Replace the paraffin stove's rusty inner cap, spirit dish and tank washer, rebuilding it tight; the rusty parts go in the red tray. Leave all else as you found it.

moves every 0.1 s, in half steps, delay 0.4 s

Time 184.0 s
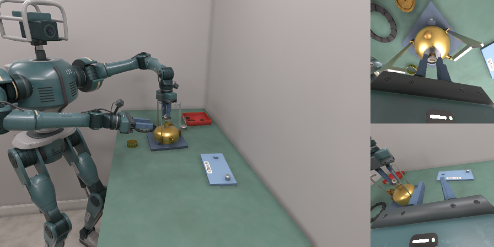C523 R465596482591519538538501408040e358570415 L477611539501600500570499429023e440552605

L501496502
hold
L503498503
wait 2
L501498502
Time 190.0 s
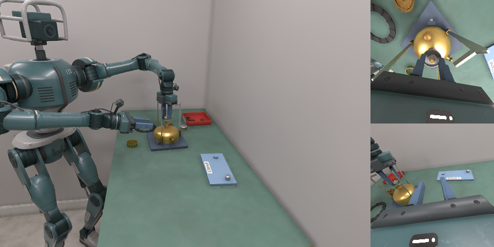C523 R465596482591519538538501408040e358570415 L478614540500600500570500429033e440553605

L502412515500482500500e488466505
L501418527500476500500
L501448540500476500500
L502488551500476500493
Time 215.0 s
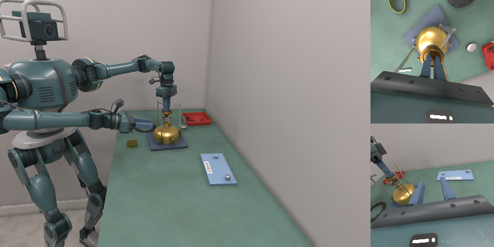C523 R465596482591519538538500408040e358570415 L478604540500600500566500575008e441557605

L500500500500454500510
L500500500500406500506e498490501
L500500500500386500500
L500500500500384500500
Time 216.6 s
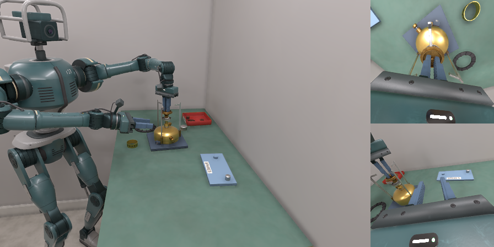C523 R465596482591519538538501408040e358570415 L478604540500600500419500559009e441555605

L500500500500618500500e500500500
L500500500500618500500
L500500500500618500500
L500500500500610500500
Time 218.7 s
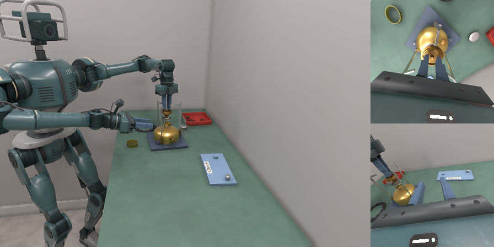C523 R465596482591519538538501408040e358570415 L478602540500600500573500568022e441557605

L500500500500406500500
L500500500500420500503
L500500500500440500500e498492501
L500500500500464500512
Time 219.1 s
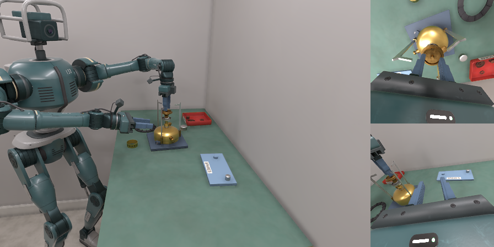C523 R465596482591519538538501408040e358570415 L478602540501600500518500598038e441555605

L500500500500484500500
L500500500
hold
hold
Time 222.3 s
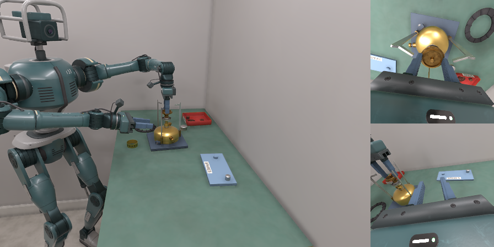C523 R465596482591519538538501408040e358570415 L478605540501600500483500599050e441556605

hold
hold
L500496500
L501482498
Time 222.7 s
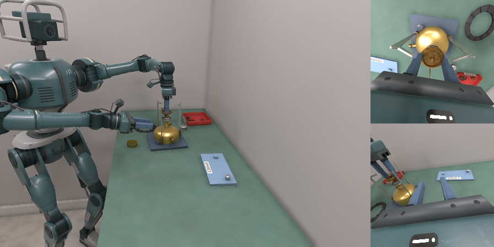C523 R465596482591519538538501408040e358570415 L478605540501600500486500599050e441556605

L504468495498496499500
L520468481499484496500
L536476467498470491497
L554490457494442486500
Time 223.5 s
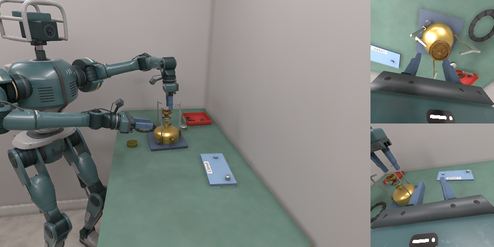C523 R465596482591519538538501408040e358570415 L483598535505600499471502596053e442554601

L560512486465396476495
L560512486459396476500
L560512486455398477496
L560510488448404479500
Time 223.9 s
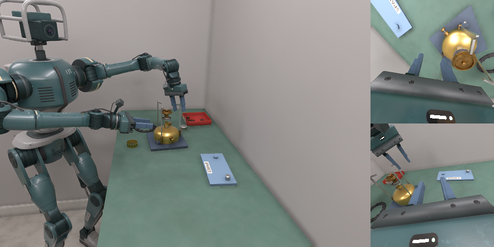C523 R465596482591519538538500408040e358570415 L496600528524597496417523551044e444552595

L559512490443404480497
L561512490437406480500
L561514488435412482500e505520489
L570516488434422484500e508522479
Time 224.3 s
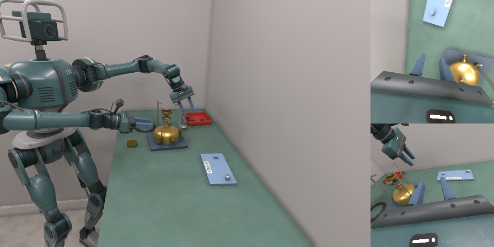C523 R465596482591519538538501408040e358570415 L509602525545589493413542473035e445555593

L575520486440434485500
L566522487459456491500
L550522491477476494500
L526512495
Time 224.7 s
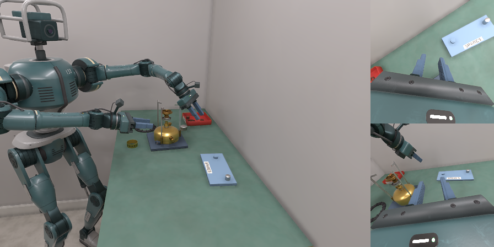C523 R465596482591519538538500408040e358570415 L522605523562578490457523413032e446560591

L509504498498498499500
hold
hold
hold
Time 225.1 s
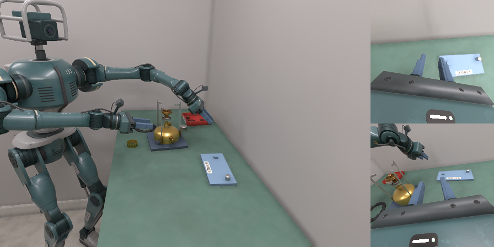C523 R465596482591519538538501408040e358570415 L535610521570571489484501401032e447565584

B502498500
B505493501
B508488501
B512483501
B515478501
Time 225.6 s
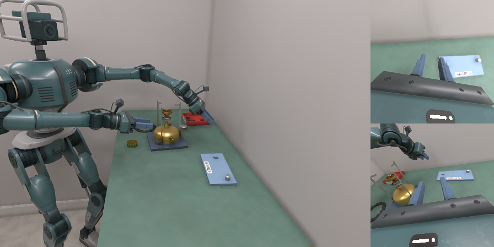C523 R465596482591519538538500408040e358570415 L535610521570571489485500401032e448565583

B518474502
B520471502
B523468502
B525465502
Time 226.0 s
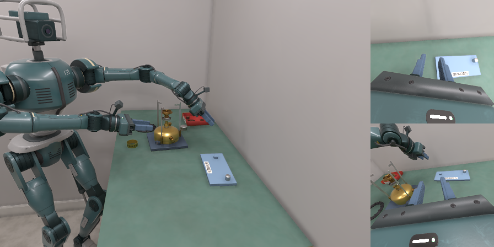C523 R466596475591519538538500408040e358570410 L536609515570571489485500401032e448565578

B526464502
B526463502
B526462502
B526462503
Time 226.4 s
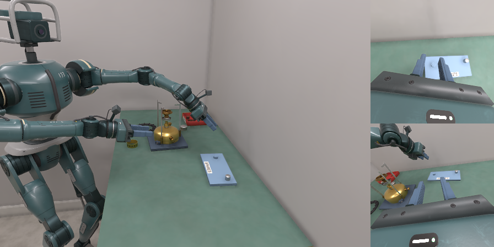C523 R467596460590519538539500408040e360570395 L537609500570571490485500401032e448565564

B526463503
B525465502
B523467502
B521470502
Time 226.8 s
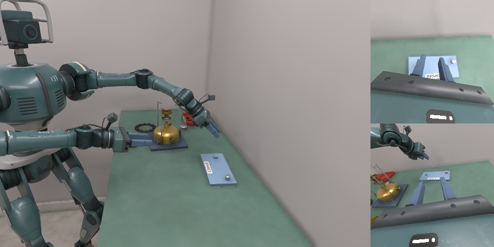C523 R469596442590519539540500408040e362570376 L538610482570571490486500401032e450565545

B519473502
B516477501
B513482501
B510487501
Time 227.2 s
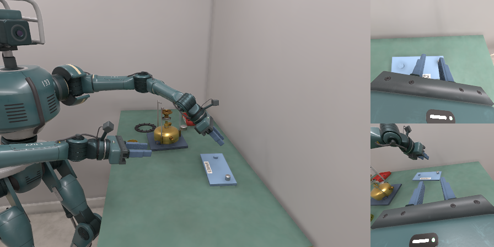C523 R470596425590519540540501409040e364570358 L540610465570571491487500401032e451565528

B506491501
hold
hold
hold
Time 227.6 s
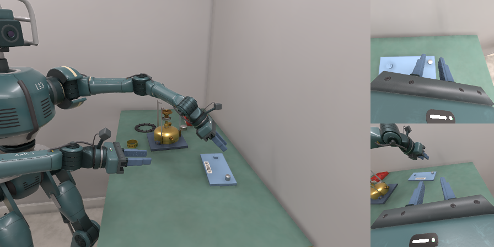C523 R472596414590519540541501409040e366570346 L541609455570571491487500401032e451565516

hold
hold
hold
hold
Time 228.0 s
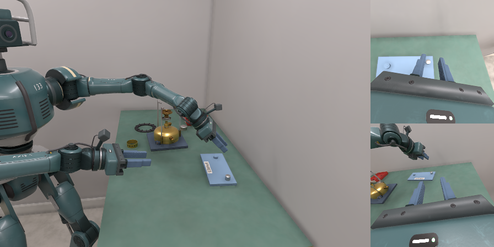C523 R472596412590519540541500409040e366570343 L541609454570571491487500401032e451565513

L502526499
L505554497
L505588497
L507602498500502500500
L505594497
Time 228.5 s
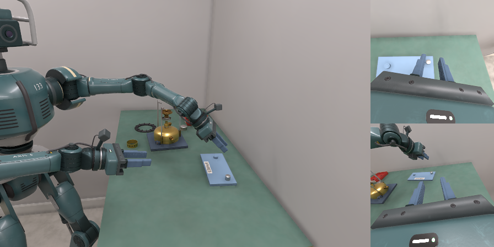C523 R472596412590519540541501409040e366570343 L541609454570571491487500401032e451565514

L505568497
L502534499
L500510500
hold
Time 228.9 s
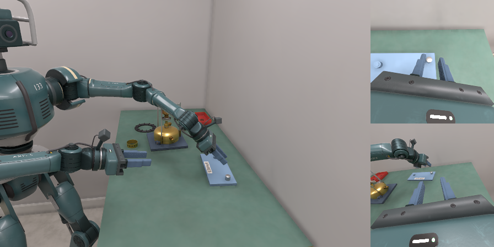C523 R472596412590519540541501409040e366570343 L542626453570571491487500401032e452573511

hold
L512514503
L522528504
L524532503
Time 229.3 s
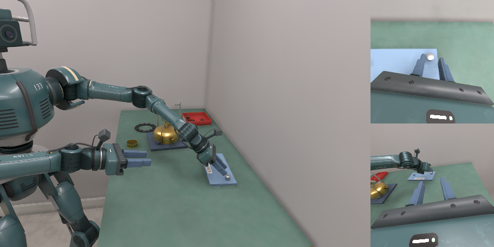C523 R472596412590519540541500409040e366570343 L542635453570571490486500401032e452577508

L521524498498500499500
L513510497
L504504499501500498468
hold
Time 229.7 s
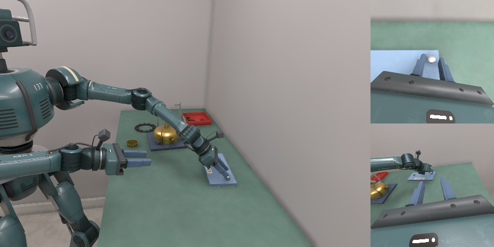C523 R472596412590519540541501409040e366570343 L545638453570571491486500401032e451579506

hold
hold
hold
hold
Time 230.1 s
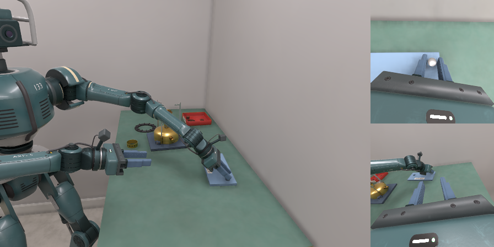C523 R472596412590519540541500409040e366570343 L548641453571570490486500401022e451581502

L493486502
L484468504
L462446510499498502500
L440430514499494502500e501452571
L422416520499488502500e495444576
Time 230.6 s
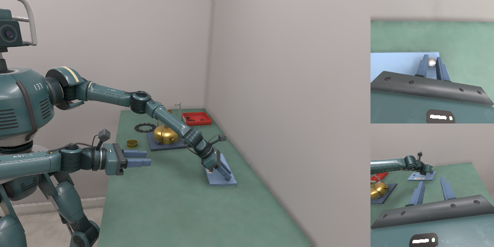C523 R472596412590519540541501409040e366570343 L547640453571570490486500401020e451581502

L412412523499482502500
L407410528501478502500
L405408527501476502500
L405410527501476502500
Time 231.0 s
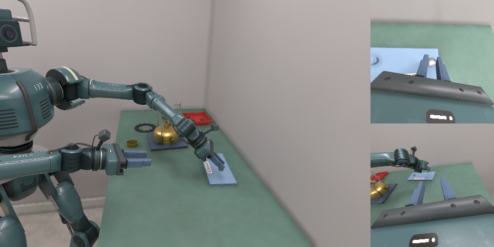C523 R472596412590519540541501409040e366570343 L538628455571570492489500401020e451575513

L406410526499474502500
L405410527500474500500
L403410527502476499500e490456514
L406414526502482499500
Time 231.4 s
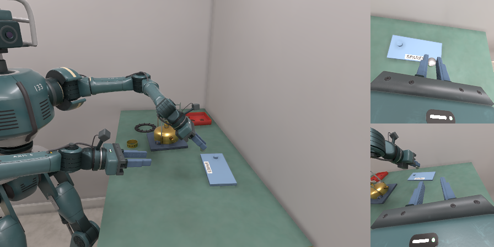C523 R472596412590519540541501409040e366570343 L518609460570571503505500400020e449565526

L411420523502486501500
L429440517
L451458513
L473480507500498500500
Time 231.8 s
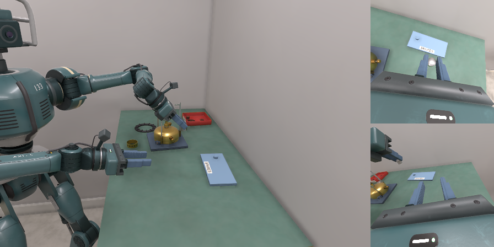C523 R472596412590519540541501409040e366570343 L498590466570570515521499402020e446557531

hold
hold
hold
hold
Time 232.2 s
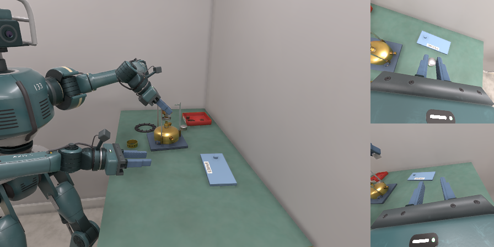C523 R472596412590519540541501409040e366570343 L485579469569570518526500403020e444552533

hold
B499501500
B497505500
B493510500
B489515500
B486520500
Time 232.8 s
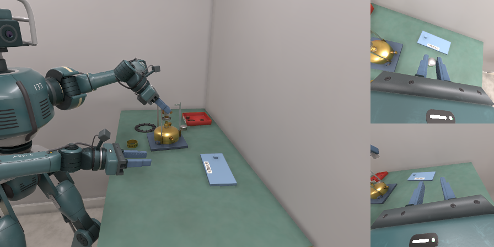C523 R472596412590519540541501409040e366570343 L484579469569570518526500403020e444552533

B483524500
B481528500
B478531500
B476534500
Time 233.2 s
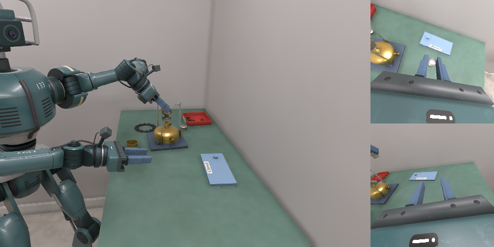C523 R471596418590519540541501409040e366570347 L484579475569570518526500403020e444552537

B475536500
B474537501
B473538501
B474538500
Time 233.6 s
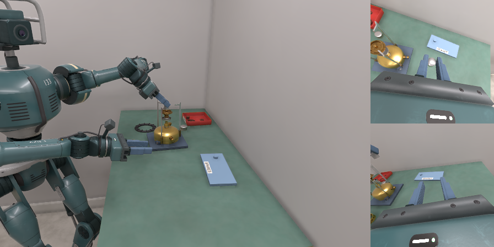C523 R470596433590519540541501409040e364570361 L482579489569570518526500403020e443552551

B474537500
B475535500
B477533500
B479530500
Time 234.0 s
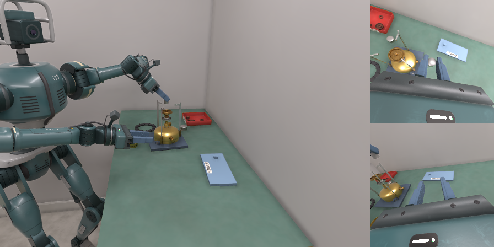C523 R468596453589519540541500409040e363570380 L481579509569570518526500404020e441552571

B481527500
B484523500
B487518500
B491513500
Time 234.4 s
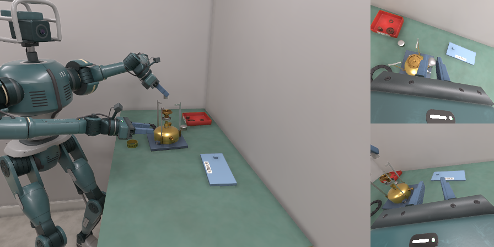C523 R467596471590519540541500409040e361570399 L479579527569570518526499403020e439552589

B494508500
hold
hold
hold
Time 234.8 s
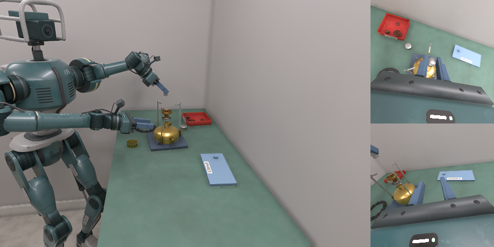C523 R466596482589519540541500409040e360570411 L478579539569570518526499403020e438552601

hold
hold
L484514498
L469530491
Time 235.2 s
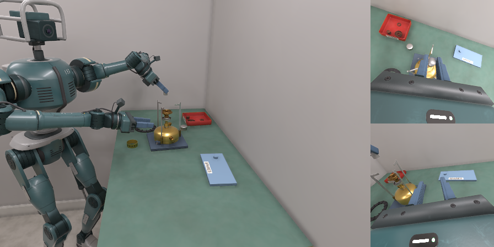C523 R465596483589519540541501409040e360570414 L478579540569570518526500403020e438552604

L465550490
L472560494
L498562501499502502500
L525554507
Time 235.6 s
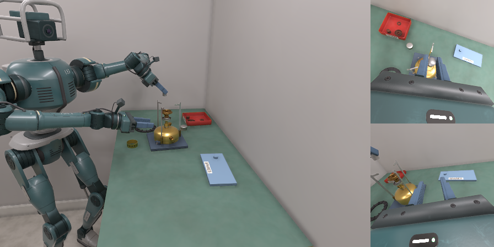C523 R465596483589519540541500409040e360570414 L476581539569570518526499403020e438552604

L540540511
L541526509
L525512507
L508502502
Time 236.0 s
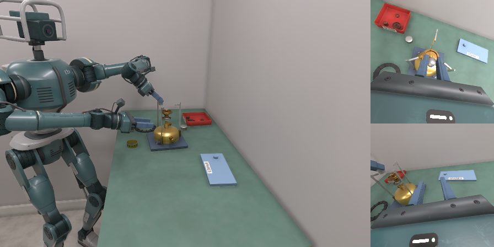C523 R465596483589519540541501409040e360570414 L473593539569571518526500403020e439556603

hold
hold
hold
hold
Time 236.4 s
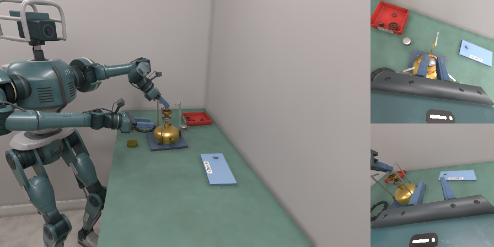C523 R465596483589519540541501409040e360570414 L479598541568571518526500403020e438559606

L501500498
hold
L499500498
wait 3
L500502500
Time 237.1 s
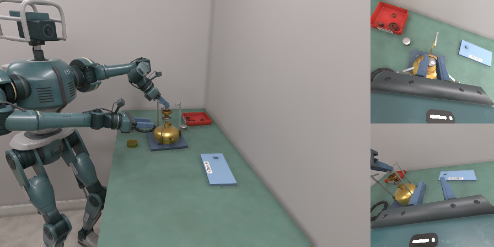C523 R465596483589519540541501409040e360570414 L479597540568571518525500403020e438559605

L500504500
L500508500
L500510500
L499510502
L499510502
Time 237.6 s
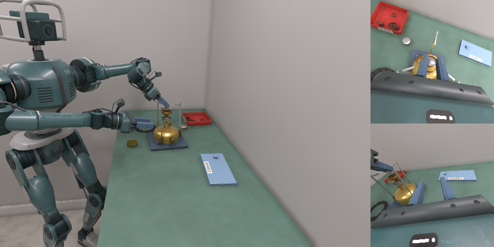C523 R465596483589519540541501409040e360570414 L479598540568571518525500403020e438559605

L500512500
L500512500
L500508500
L500504500
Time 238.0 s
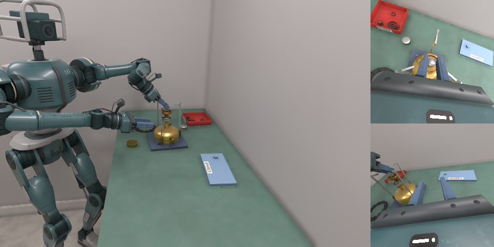C523 R465596483589519540541501409040e360570414 L479600540569571518525500403020e438560605

hold
hold
L500502500500500500510
L500502500500500500507
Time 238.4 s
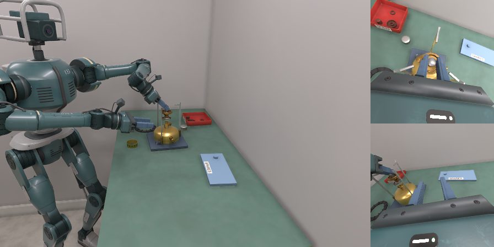C523 R465596483589519540541500409040e360570414 L479601540569570518525499403020e439561605

hold
hold
L500490500
L498472499e498482499
L492446498499500504500
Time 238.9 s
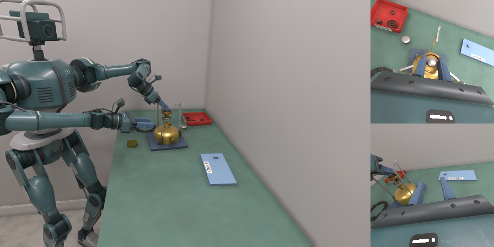C523 R465596483589519540541501409040e360570414 L479602540569570518525500403027e439561605

L483418495498500508500
L482412497497500512503
L487424503497500512500
L498458516496500513500
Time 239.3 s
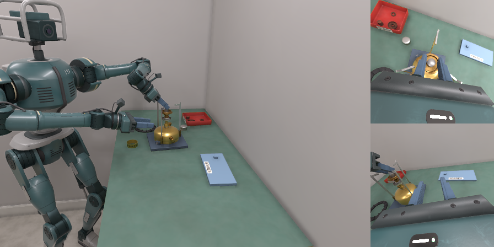C523 R465596483589519540541501409040e360570414 L479598540568571518525500403027e438560605

L512496532498500516500
L528536549496500522507
L537566562492500529500
L539586567490500535507
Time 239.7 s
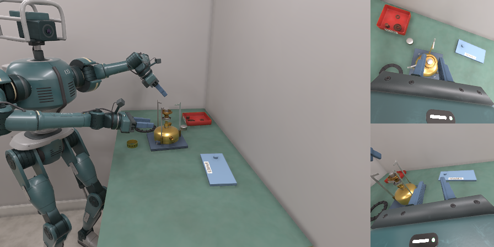C523 R465596483589519540541501409040e360570414 L476581540563576516525499403030e438553605

L541596568489500539500
L540598563491500539506e484524527
L540600563491500539500e492520514
L539596561490500537503e499520504
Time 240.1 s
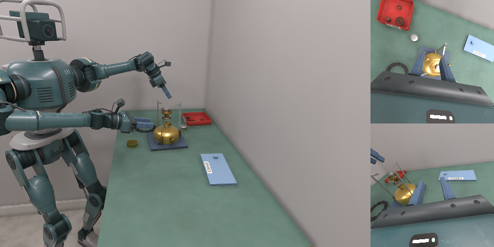C523 R465596483589519540541501409040e360570414 L481590551548587512525500403041e434557613

L540598563490500535500
L539596561492500527500
L540596559495500519500
L534582549497500512500
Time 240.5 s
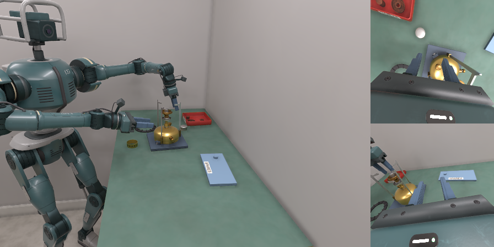C523 R465596483589519540541501409040e360570414 L490611565520598505525500403053e431563619

L526562534
L514538518502500501500
L506516508
L501504502500500500500
